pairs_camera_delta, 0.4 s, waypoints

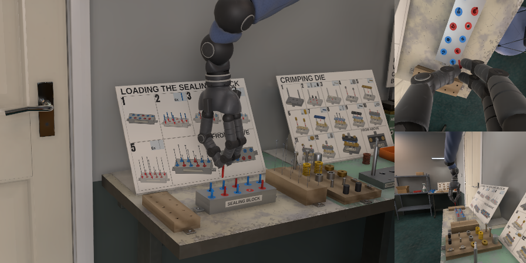R 58 64 1367, 5 97 24, 76 12 -64, 0, tips 0 -10 177, 15 9 179, -15 7 177. Base. Camera 559, 3 -96 -26

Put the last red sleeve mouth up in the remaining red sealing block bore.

position x=+67 y=+9 z=+47 rotation rx=+0.8 ry=-14.3 rz=-4.0 thumb thumb_x=+0 thumb_y=+2 thumb_z=-1 index index_x=+0 index_y=-3 index_z=-2 middle middle_x=+0 middle_y=+0 middle_z=+0 | base forward=+0 left=+0 turn_left=+0.0
